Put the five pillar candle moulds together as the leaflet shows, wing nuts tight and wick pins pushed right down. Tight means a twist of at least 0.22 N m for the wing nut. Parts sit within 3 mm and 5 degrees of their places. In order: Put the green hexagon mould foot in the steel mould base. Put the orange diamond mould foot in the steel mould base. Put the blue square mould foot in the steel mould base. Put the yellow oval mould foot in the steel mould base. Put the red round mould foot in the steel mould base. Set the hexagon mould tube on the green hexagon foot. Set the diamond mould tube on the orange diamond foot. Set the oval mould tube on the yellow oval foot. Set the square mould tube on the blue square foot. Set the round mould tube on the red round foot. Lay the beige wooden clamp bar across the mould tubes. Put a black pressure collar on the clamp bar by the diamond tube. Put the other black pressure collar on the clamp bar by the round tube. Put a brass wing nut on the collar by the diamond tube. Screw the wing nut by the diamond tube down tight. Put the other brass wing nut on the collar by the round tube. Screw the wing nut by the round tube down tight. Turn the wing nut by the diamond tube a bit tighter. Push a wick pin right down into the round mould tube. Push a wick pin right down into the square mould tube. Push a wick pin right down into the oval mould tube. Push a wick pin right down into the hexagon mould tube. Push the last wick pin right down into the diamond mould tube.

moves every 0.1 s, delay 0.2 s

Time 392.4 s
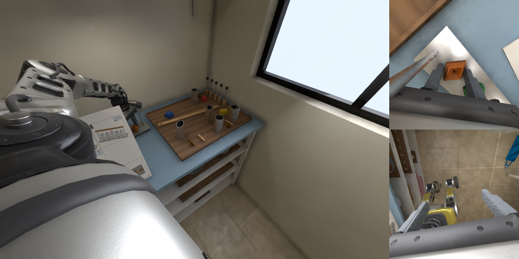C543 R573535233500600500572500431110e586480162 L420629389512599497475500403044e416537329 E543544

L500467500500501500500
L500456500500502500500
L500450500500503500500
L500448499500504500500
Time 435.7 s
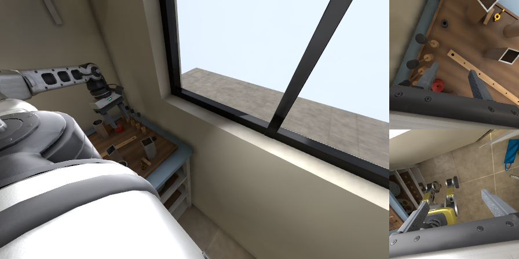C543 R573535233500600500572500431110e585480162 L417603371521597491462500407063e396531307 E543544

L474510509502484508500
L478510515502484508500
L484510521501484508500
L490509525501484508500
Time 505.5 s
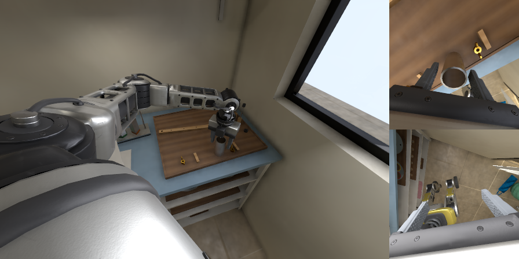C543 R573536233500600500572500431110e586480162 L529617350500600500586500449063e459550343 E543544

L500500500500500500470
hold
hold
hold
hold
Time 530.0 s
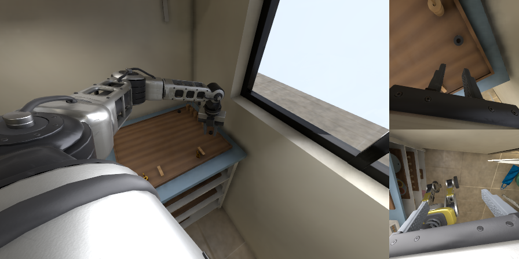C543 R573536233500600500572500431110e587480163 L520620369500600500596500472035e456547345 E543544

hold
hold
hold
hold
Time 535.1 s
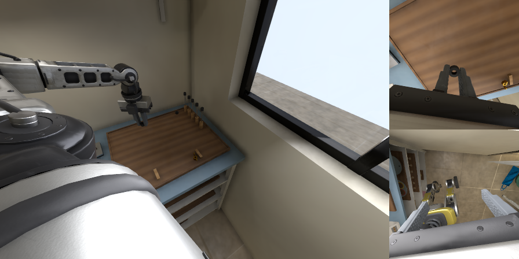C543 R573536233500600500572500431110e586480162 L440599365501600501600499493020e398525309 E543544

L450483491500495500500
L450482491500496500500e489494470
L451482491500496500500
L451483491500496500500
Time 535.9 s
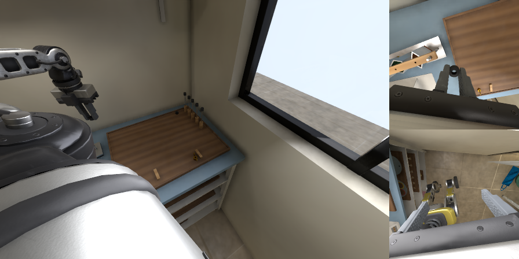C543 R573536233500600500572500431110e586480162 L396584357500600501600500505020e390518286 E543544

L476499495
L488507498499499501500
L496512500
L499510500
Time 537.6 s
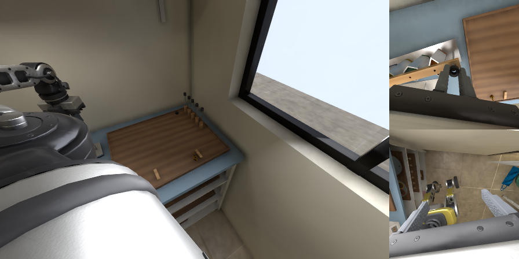C543 R573537233500600500572500431110e586480162 L385597356500600500600500508020e389522287 E543544

hold
hold
L500506500e500504501
L500511500e500506503
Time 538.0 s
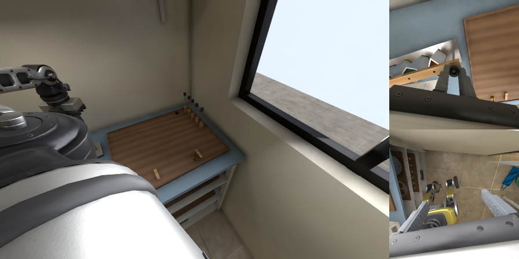C543 R573537233500600500572500431110e586480162 L385597356500600500600500507020e389522287 E543544

L500511500e500504503
L500508500e500502502
L500505500e500502502
Le500501501
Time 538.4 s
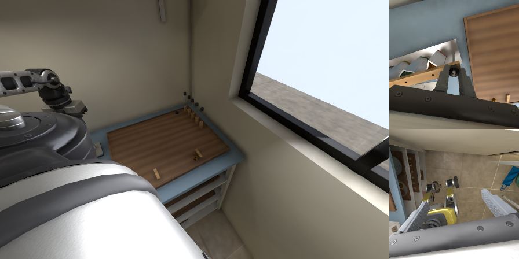C543 R573536233500600500572500431110e586480162 L385601356500600500600500508020e389523288 E543544

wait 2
L500501500499500500511
hold
L500501500500500500500
L500500500
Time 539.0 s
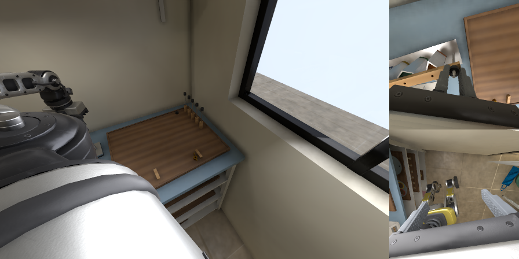C543 R573536233500600500572500431110e586480162 L385602356500600499600500508031e389524288 E543544

L500494500
L500483500
L500478500500499500500
L500480500500497500500
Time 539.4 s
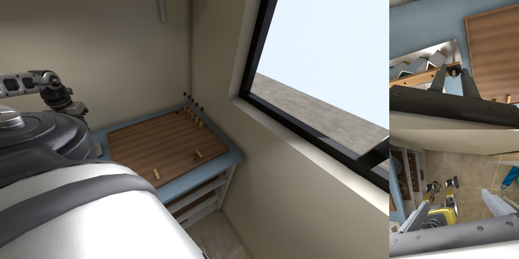C543 R573536233500600500572500431110e586480162 L385600356500600499600500508031e389522287 E543544

L500486500500492500509
L500491500500486500500e500499498
L500495500500482500500e500500499
L500496500500481500500e500498499
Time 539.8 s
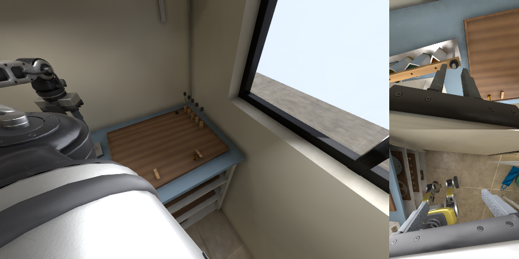C543 R573536233500600500572500431110e586480162 L385592356500600500599500516040e389520286 E543544

L500497500500481500500e500498500
L500497500500481500500
L500496500500482500500
L500496500500482500500
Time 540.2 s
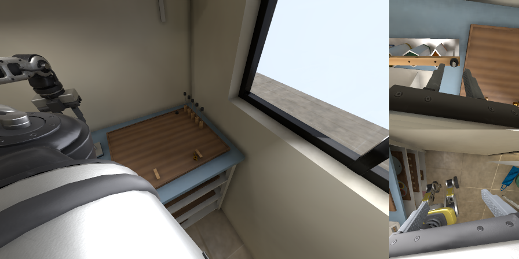C543 R573536233500600500572500431110e586480162 L385590356500600500590500544040e389520286 E543544

L500495500500484500500
L500494500500487500500
L500494500500492500500
hold
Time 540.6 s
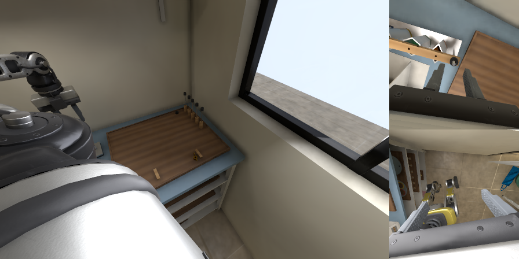C543 R573536233500600500572500431110e586480162 L385588356500600500576500565040e390518286 E543544

hold
hold
B502500496
B509500485
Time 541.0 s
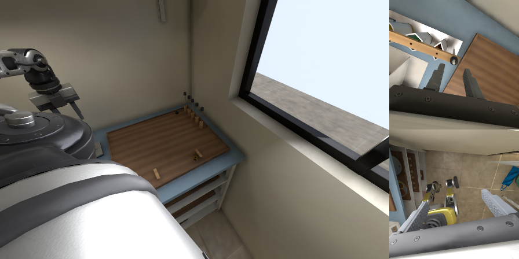C543 R573536233500600500572500431110e586480162 L385587356500600500573500569040e390517285 E543544

B518500469
L503500502 B527499454
B535498443
R501500499 L502500501 B539497435
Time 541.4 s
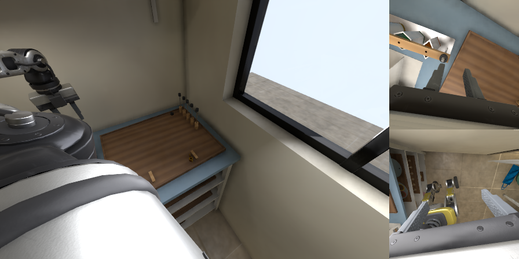C543 R573536233500600500572500431110e586480161 L385587356501600500573500569040e392518289 E543544

B541497432
B540498433
B537498438
B531498447
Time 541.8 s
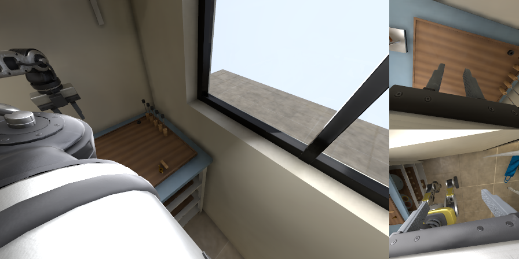C543 R573536232500600500572500431110e585480161 L386587356500600500573500568040e393518290 E543544

B523499460
R499500499 B514500475
R498500500 L497500498
hold
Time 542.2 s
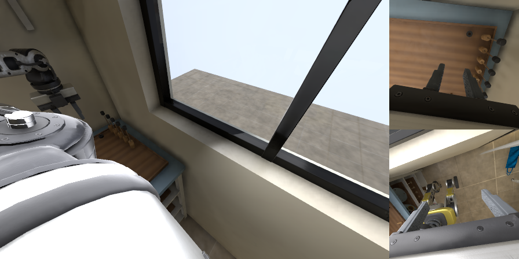C543 R573536232500600500572500431110e585480161 L385587356500600500573500569040e390517287 E543544

hold
hold
R501500501
hold
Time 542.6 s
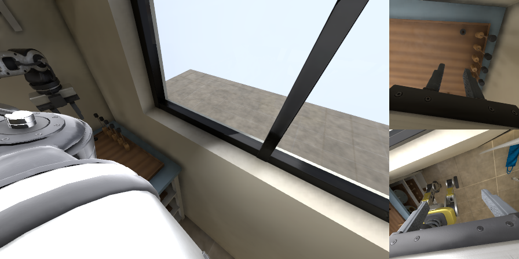C543 R573536233500600500572500431110e586480162 L385587356500600500573500569040e390517286 E543544

hold
L499501501
L497508505500497500500
L494516510500492500500
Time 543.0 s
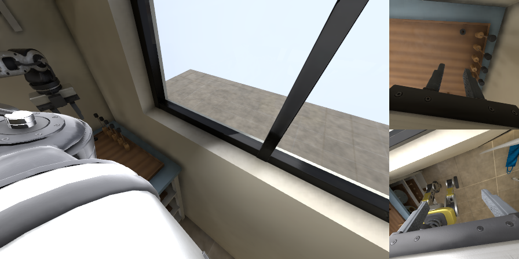C543 R573536233500600500572500431110e586480162 L385587356500600500573500569040e390518286 E543544

L493519512500487500500
L493518512500483500500
L493517511500482501500
L494516511500481501500
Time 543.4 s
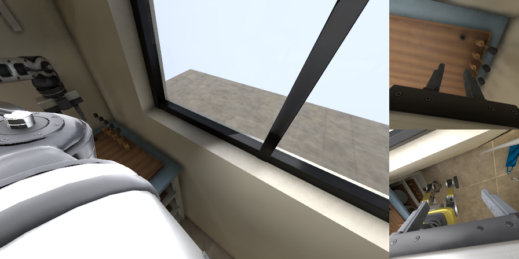C543 R573536233500600500572500431110e586480162 L382595361501600500559500581040e391520292 E543544

L494516511500481500500
L494516510500482500500
L493517511501482500500e504512514
L493519512500482501500
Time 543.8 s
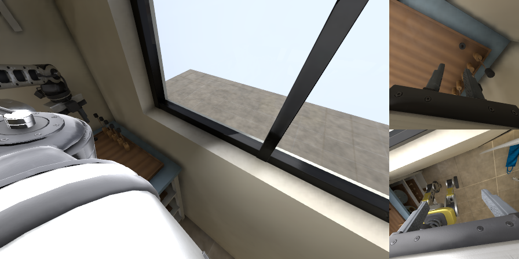C543 R573536233500600500572500431110e586480162 L380602365500600499534500594040e393523299 E543544

L492523513500486501500
L492526514500492500500
L494524510
L497518505501499501500
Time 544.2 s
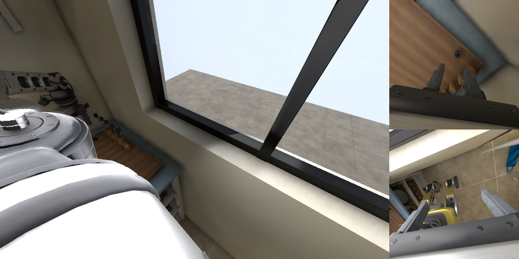C543 R573536233500600500572500431110e586480162 L376612371500600499514501599040e397529308 E543544

L499509501
L500503500500500500500
hold
hold
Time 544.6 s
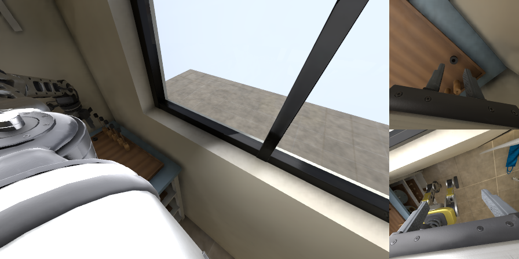C543 R573536233500600500572500431110e586480162 L376617372500600500513500599040e399531312 E543544

L500510499
L499521499
L500526500
L499526500
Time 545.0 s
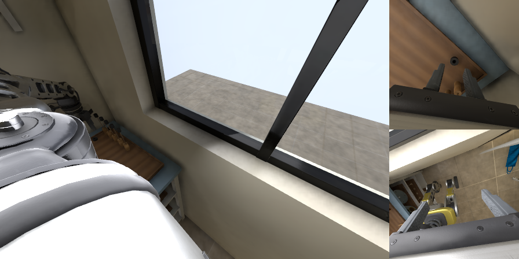C543 R573536233500600500572500431110e586480162 L376621372500600500513500599040e401532314 E543544

L499521500
L499514500
L499507500
hold
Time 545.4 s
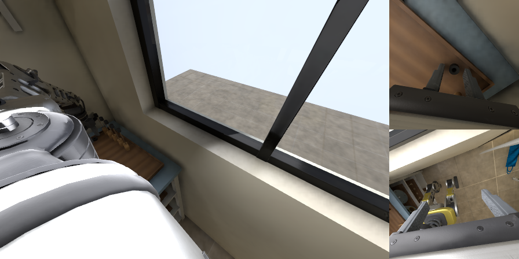C543 R573536233500600500572500431110e586480162 L375630372500600500513500599040e407535321 E543544

hold
hold
L500500500500500500470
hold
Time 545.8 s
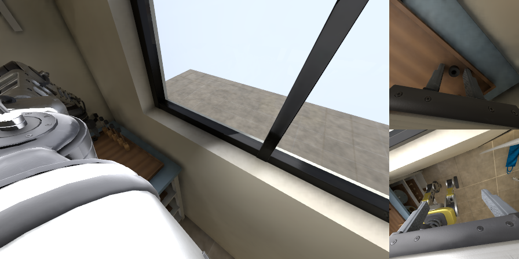C543 R573536233500600500572500431110e586480162 L375631372500600500513500599040e408535322 E543544

hold
hold
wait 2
L501490499
Re500500499 L501479499e483489481
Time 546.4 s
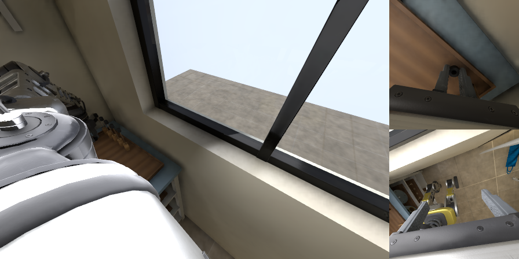C543 R573536233500600500572500431110e586480162 L375631372500600500513500599020e408535322 E543544

L500467499
L501458497
L503454496
L505454494500501499500
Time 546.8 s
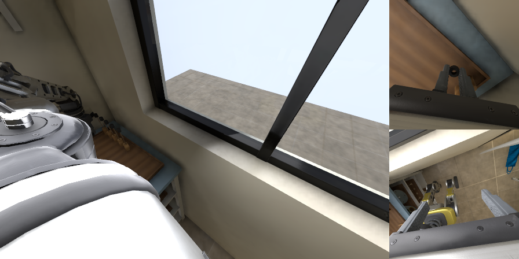C543 R573536233500600500572500431110e586480162 L376618371500600500513500599020e400529312 E543544

L506461493500507499500
L506468493500513500500
L506474492500517500500e493491483
L506477492499517499500
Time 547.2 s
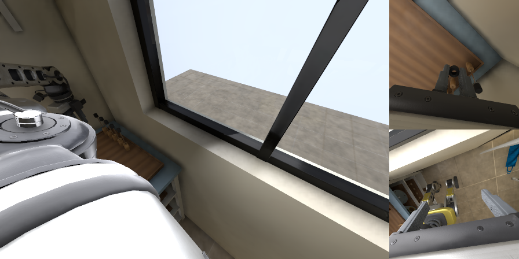C543 R573536233500600500572500431110e586480162 L377600369499600501523500597020e395521302 E543544

L506479492499517499500
L506479491500517500500
L507478490500517500500
L507477490500516500500
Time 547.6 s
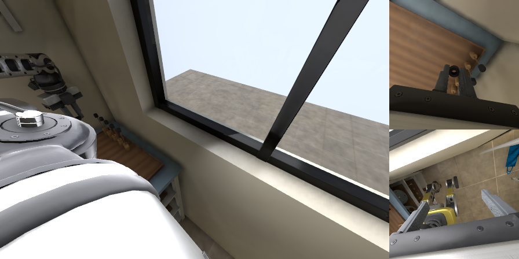C543 R573536233500600500572500431110e586480162 L380590365500600500548500588020e393517296 E543544

L506480492500511500500
L505485494
L503492496499501499500
hold
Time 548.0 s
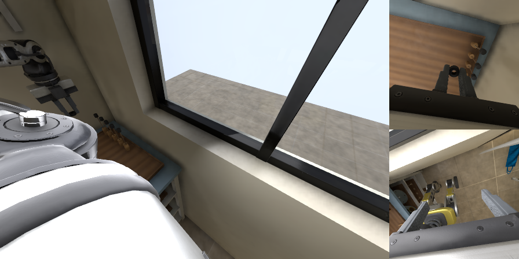C543 R573536233500600500572500431110e586480162 L383582361499600500561500579020e392513291 E543544

hold
hold
L500500500
B495500505
B486500514
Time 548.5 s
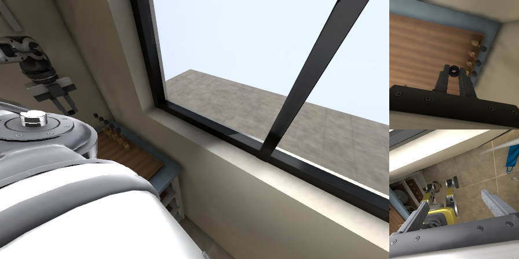C543 R573536233500600500572500431110e586480162 L383581361500600500562500579020e392513290 E543544

B475499525
L497500498 B464499535
B455498544
R499500500 B448498552
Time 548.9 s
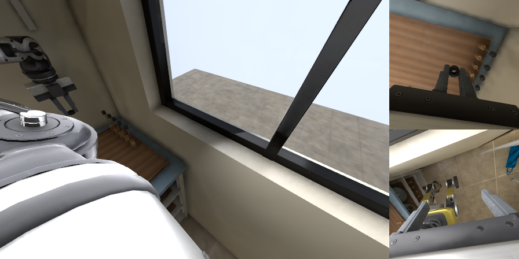C544 R573536233500600500572500431110e585480161 L383581361500600499561500579020e389513287 E543544

L499500498 B442497558
B438496563
B435496566
B433496567
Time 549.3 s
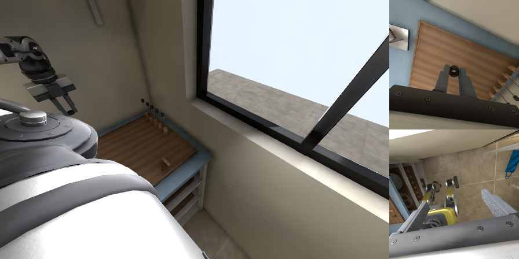C544 R573536233500600500572500431110e585479162 L382581360500600500561500579020e388513285 E543544

L500499500 B434496566
B437496564
R501500500 B441497560
B447497553
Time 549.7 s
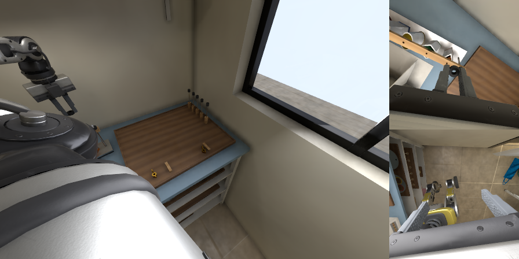C543 R573536233500600500572500431110e585480162 L382581361501600500561500579020e388513285 E543544

B454498546
L502500501500500501500 B463498538
B473499528
B483500517
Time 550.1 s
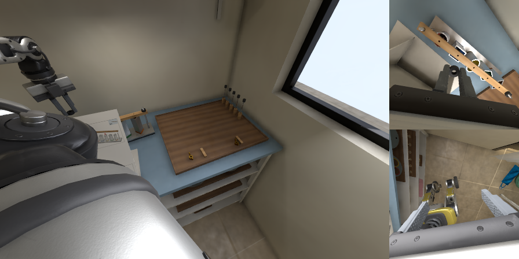C543 R573536233500600500572500431110e585479162 L382581361500600500561500579020e390513288 E543544

R502501500 L502500502
R501500500
hold
hold
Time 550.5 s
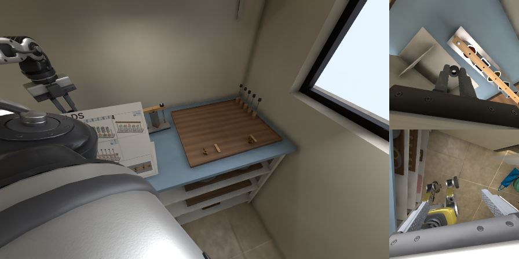C543 R573536233500600500572500431110e586480162 L383581361500600500561500579020e392513291 E543544

hold
L489499506
L480499513
L477503515
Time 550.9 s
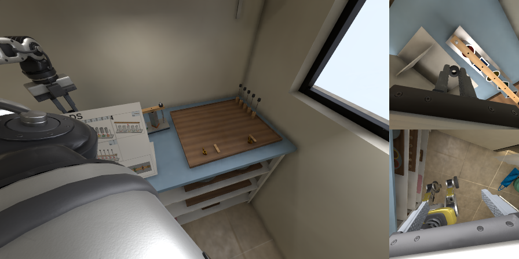C543 R573536233500600500572500431110e586480162 L382581361500600500561500579020e392514292 E543544

L479506513501499500500
L486511508
L495514503
L499510500
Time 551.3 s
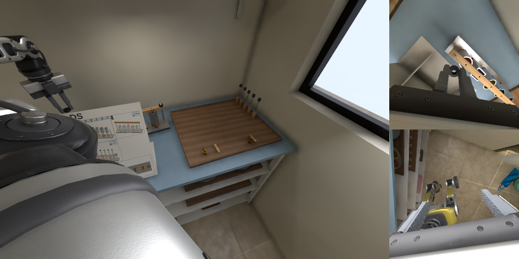C543 R573536233500600500572500431110e586480162 L373583367500600500561499579020e394517299 E543544

L500503500
hold
hold
hold
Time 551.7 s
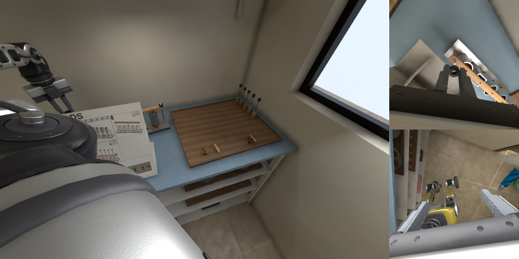C543 R573536233500600500572500431110e586480162 L372586367500600501561499579020e394518299 E543544

hold
L501500500
L501500501
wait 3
L500508500
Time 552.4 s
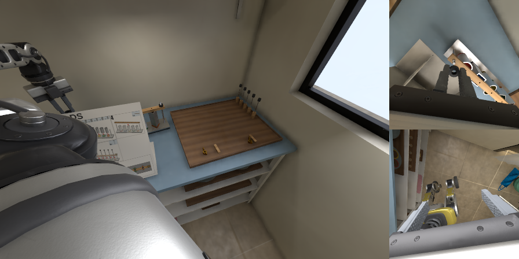C543 R573536233500600500572500431110e586480162 L373586368500600501561499579020e394518299 E543544

L501516500
L501519500
L501517499
L501513500
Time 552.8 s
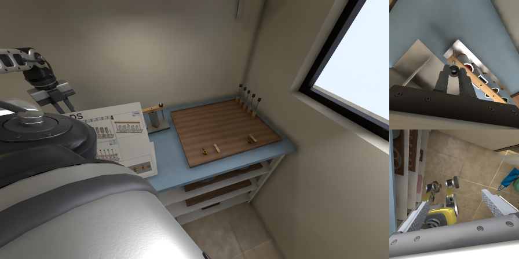C543 R573536233500600500572500431110e586480162 L373591367500600501561500579020e394519300 E543544

L501509500
L500507500
L500506500
hold
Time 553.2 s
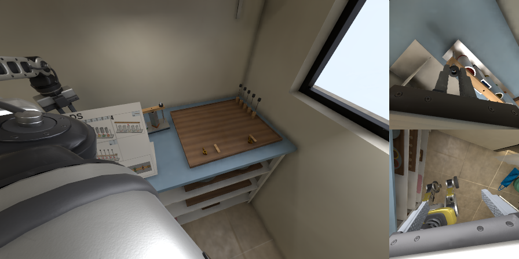C543 R573536233500600500572500431110e586480162 L373596367500600501561499579020e394520301 E543544

hold
hold
L499506500
L499511499e499507503
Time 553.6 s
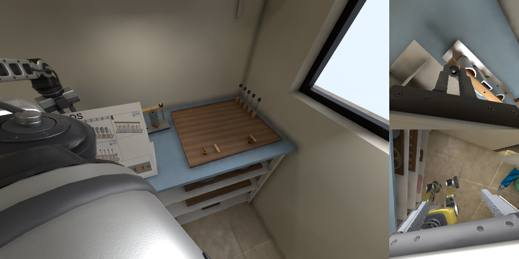C543 R573536233500600500572500431110e586480162 L373597367500600501561499579020e394521301 E543544

L500511500
L500509500
hold
hold
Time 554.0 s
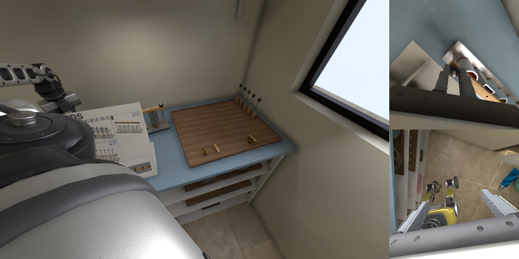C543 R573536233500600500572500431110e586480162 L373602367500600501561499579020e394523302 E543544

hold
hold
L500501500500500500511
hold
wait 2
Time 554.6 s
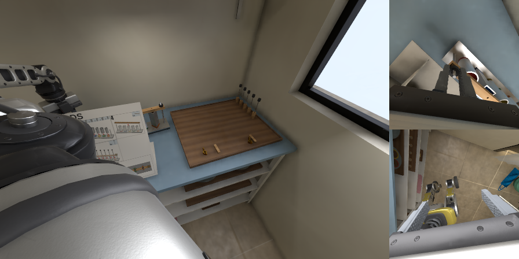C543 R573536233500600500572500431110e586480162 L373602367500600501561500580031e394523302 E543544

L501495500
L500487500
L500478500
L500472500
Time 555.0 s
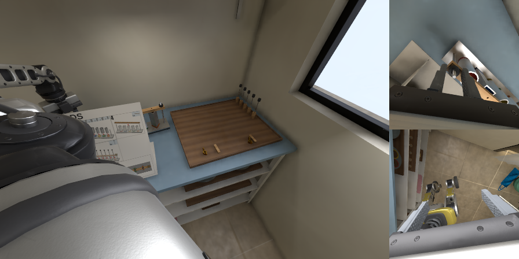C543 R573536233500600500572500431110e586480162 L373600367500600501561499579031e394522301 E543544

L500473500500500500505
L500480500
L500489500
L500496500500499500500
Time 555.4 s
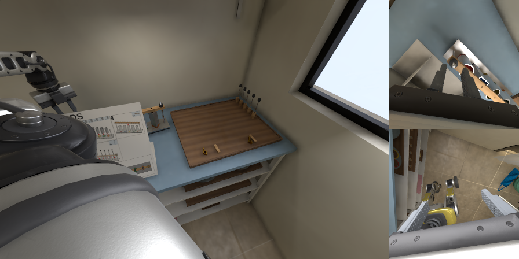C543 R573536233500600500572500431110e586480162 L373589367500600501561499579036e394518299 E543544

hold
L500500500
hold
hold
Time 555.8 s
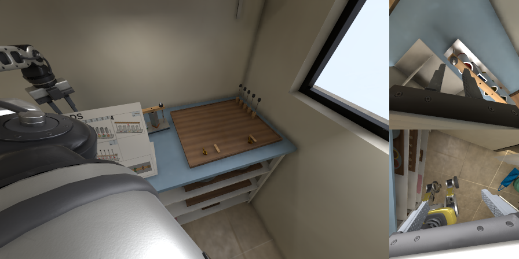C543 R573536233500600500572500431110e586480162 L373587367500600501560500580036e394518299 E543544

hold
B500500496
B500500487
B499500473
L501500501 B498500460
R500500499 B497500448
L501500501 B496500439
